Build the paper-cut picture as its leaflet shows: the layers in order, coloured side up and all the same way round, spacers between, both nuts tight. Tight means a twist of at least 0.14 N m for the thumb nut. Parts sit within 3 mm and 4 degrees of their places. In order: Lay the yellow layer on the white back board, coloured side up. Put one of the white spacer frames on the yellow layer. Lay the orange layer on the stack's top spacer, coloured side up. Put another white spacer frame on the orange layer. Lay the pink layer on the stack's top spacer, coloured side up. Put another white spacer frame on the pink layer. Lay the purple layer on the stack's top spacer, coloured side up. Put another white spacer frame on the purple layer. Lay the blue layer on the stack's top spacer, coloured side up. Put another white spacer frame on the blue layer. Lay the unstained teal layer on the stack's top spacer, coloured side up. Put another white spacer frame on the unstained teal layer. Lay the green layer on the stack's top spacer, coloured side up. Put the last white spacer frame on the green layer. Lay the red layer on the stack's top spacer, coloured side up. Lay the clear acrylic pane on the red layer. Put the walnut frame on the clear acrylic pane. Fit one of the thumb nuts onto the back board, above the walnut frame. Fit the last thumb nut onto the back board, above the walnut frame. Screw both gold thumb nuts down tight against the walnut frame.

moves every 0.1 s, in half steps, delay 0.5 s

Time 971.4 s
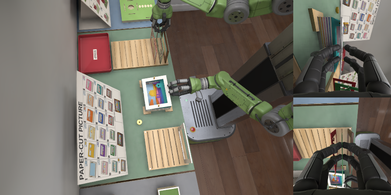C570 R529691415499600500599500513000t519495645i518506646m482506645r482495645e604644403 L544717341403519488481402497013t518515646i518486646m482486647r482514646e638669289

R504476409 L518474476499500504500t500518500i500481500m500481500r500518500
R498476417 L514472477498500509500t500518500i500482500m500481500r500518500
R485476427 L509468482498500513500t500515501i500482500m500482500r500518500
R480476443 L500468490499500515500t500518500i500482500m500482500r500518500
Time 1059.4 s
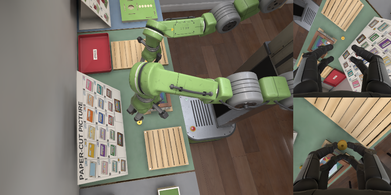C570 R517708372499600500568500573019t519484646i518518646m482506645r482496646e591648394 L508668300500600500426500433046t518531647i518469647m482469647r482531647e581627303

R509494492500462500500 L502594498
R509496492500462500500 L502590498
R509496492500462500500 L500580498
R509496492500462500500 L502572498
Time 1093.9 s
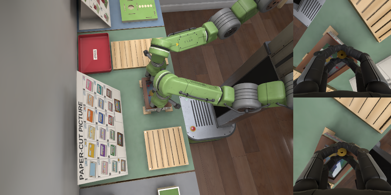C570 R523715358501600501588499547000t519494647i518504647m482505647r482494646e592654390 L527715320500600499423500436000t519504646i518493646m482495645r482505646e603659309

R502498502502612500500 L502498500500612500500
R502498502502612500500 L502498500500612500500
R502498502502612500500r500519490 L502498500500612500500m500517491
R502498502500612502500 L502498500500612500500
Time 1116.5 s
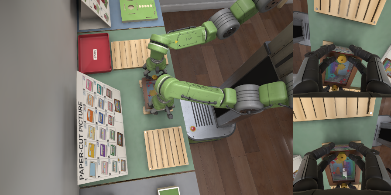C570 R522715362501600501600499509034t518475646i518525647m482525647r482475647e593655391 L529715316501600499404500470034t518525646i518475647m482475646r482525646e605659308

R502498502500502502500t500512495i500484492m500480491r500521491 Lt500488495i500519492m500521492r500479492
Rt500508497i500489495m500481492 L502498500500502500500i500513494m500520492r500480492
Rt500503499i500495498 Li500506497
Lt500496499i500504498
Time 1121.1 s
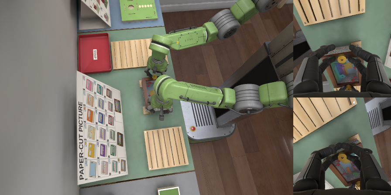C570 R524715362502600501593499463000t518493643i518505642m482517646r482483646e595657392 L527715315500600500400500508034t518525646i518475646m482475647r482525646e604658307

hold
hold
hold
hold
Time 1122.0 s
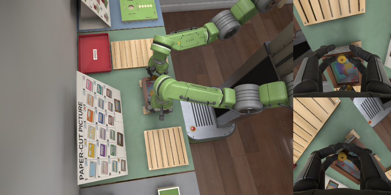C570 R525715361502600501579499439000t518493643i518505642m482518646r482483646e595657392 L527715315500600500400500508034t518525646i518475646m482475647r482525646e604658307

Rt500495501i500505501m500491496r500508496
Rt500486503i500516504m500503500r500497500
Rt500483504i500519505m500507501r500492501
Rm500507501r500491501
Ri500508501m500506500
Rt500498500m500502500r500498500
hold
Ri500501500m500499500
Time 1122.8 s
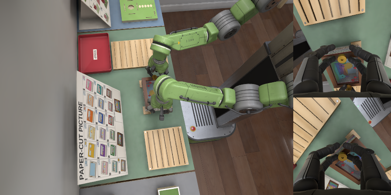C570 R525715362502600501579499439020t518481646i518517645m482521646r482480646e595657392 L527715315500600500400500508034t518525646i518475646m482475647r482525646e603658307

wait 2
L502498500
Lt500498500i500502500m500503500r500498500
Lt500492500i500508500m500508500r500493500
Lt500489500i500511500m500512500r500489500
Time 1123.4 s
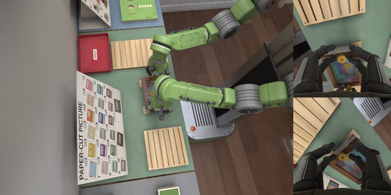C570 R525715362502600501579499439034t518475647i518525646m482525647r482475647e595657392 L527715315500600500400500508034t518525646i518475646m482475647r482525646e604658307

Lt500498500i500502500m500502500r500498500
L502498500500502500500t500497499i500506498m500507498r500494498
Lt500494497i500511495m500514494r500487495
Lt500487495i500519492m500521491r500479492
L502498500500502500500r500480492
L502498500i500508497
Lt500497498
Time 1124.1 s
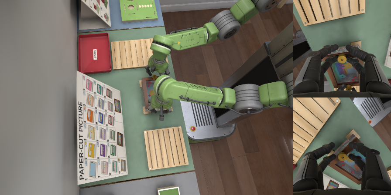C570 R525715362502600501579499439034t518475647i518525646m482525647r482475647e595657392 L527715315500600500400500508017t518516646i518483646m482481647r482519647e604658307

L502498500500502500500
L500498500500514500500
L498498500500526500500
L496498501500530500500
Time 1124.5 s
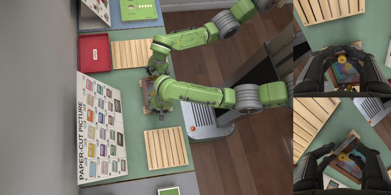C570 R525715362502600501579499439034t518475647i518525646m482525647r482475647e595657392 L527715315500600500400501510000t518508643i518496641m482483646r482518646e603658307

L496498501500532500500
L498498502500532500500
L498498502500530500500
L500498502500518500500
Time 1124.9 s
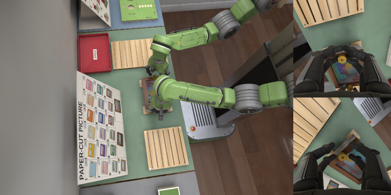C570 R525715362502600501579499439034t518475647i518525646m482525647r482475647e595657392 L527715315501600500401501517000t518508642i518496641m482483646r482518646e603658308

hold
L502498502500502500500
hold
hold
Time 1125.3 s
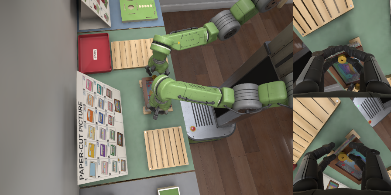C570 R525715361502600501579499439034t518475647i518525646m482525647r482475647e595657392 L526715315501600499407501536000t518508642i518496641m482483646r482518646e602657308

Lt500498499i500503499m500518493r500482493
Lt500504501i500495502m500510496r500490496
Lt500512504i500484505m500498500r500501500
Lt500515504i500480506m500492501r500507501
Lt500512503i500484504m500492501r500507501
Lm500493501r500506501
Lt500502500m500497500r500502500
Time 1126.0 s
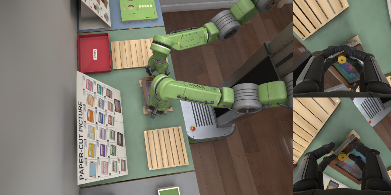C570 R525715361502600501579499439034t518475647i518525646m482525647r482475647e595657392 L525715316501600499410501543000t518509643i518496641m482483646r482518646e602657308

hold
Lm500501500
hold
hold
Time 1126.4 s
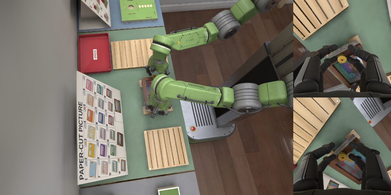C570 R525715362502600501579499439034t518475647i518525646m482525647r482475647e595657392 L525715316501600499410501543028t518523647i518479647m482477647r482523646e602657308

R502494500t500499500i500502500m500501500r500499500 L502494500t500502500i500498500m500499500r500502500
R502488502 L502488500
R503476505 L504476497
R502464512 L508464490
R506456527 L517456472
R507452545 L525450454
R507448564 L533448442
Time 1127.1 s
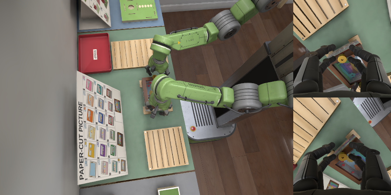C570 R525715361502600501579499439035t518475647i518525646m482525647r482474647e595657392 L525714316501600499410501544034t518525647i518475647m482475647r482525647e602657308

R508446578 L538448433
R506446582 L541448429
R508450580 L540448427
R507452576 L537452431
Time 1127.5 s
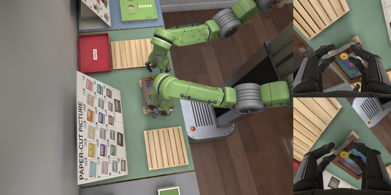C570 R526706366501600501579499439037t518474647i518527646m482526647r482474647e596655394 L528706311501600499410501544037t518527647i518474647m482474647r482527647e604655306

R506456568 L533460442
R504470550 L524470458
R504484528 L515482473
R502492512 L507492486
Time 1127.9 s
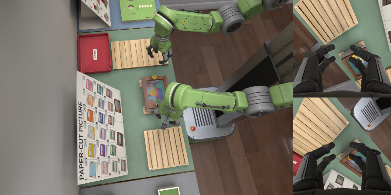C570 R527697380501600500579499438037t518474647i518527646m482526647r482474647e599652397 L535697299500600500410500544037t518527647i518474647m482474647r482527647e609653303

hold
L502498500500500500500
hold
hold
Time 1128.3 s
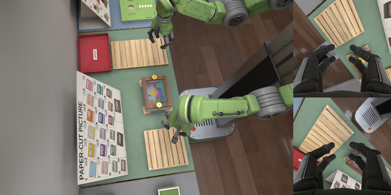C570 R528687394501600501579499438037t518474647i518527646m482526647r482474647e600647401 L542687286500600500410500544037t518527647i518474647m482474647r482527647e613648301

hold
hold
hold
hold
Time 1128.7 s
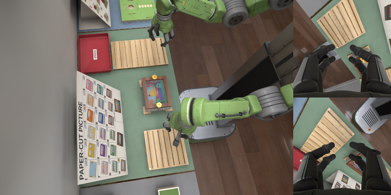C570 R528687395502600501579499439037t518474647i518527646m482526647r482474647e600647401 L542687285501600500410501544037t518527647i518474647m482474647r482527647e614648301

hold
hold
hold
hold
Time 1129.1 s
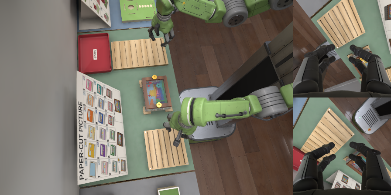C570 R528687395502600501579499439037t518474647i518527646m482526647r482474647e600647401 L542687285501600500410501544037t518527647i518474647m482474647r482527647e614648301

hold
hold
hold
hold
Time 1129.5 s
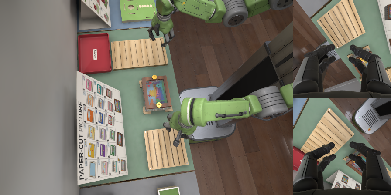C570 R528687395502600501579499439037t518474647i518527646m482526647r482474647e600647401 L542687285501600500410501544037t518527647i518474647m482474647r482527647e614648301

done
